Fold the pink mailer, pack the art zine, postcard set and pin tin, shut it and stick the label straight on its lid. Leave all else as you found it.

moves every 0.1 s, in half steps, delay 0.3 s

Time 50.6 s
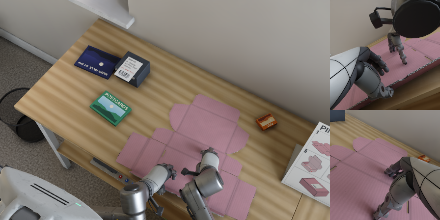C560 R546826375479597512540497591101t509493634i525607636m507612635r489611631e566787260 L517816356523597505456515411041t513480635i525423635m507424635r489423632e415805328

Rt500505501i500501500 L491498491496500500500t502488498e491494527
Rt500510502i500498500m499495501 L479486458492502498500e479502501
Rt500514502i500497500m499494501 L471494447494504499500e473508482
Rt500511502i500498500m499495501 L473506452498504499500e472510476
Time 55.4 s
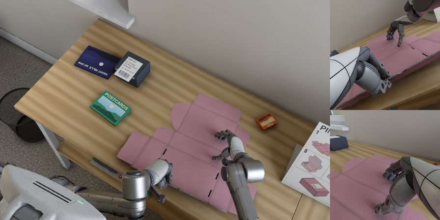C560 R564824395449583524525487596076t511504633i525596635m506596635r489597631e581772272 L515803354520598495455504411000t516463633i525450634m507449633r489449631e419802338

R513456500t501504500 L503470515t503464482m498508495
R527424500502502501500 L493484510499502497500t503464482
R533422497500506509500 L479488514497504492500t503464482
R539438491495514522500t500499500 L465486525497504485500t503463482e446502522
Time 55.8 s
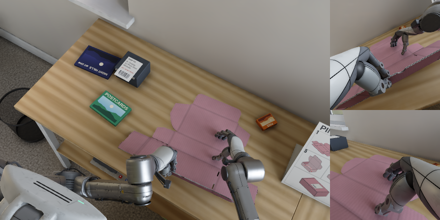C560 R565823395450583524525488596075t511505634i525596635m506596635r489597631e582770271 L518794360519598491456501410000t516463633i525450634m507449633r489450631e428799343

R545452487490526542500t500498500 L456484534495504479500t503463482e426502525
R548462484484536557500 L454484537496506478500t503463482
R549470483481542567500 L458486534496506478500t503463482
R548480482478544570500 L467488526496504482500t502464482
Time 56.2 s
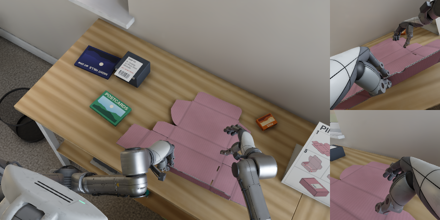C560 R573808394442577526534493594073t512507634i525596635m506596635r489597631e588764268 L513791364526596489453503412000t516463633i524450634m503450632r489450630e417799346

R545488483478544565500 L479494514498502490500t502464482i492525485
R539496486477540558500e505496491 L491498504t502464482r500503499
R534504490473538553500 Lt502464482
R530510493467538551500 L498498499499500497500t502464482
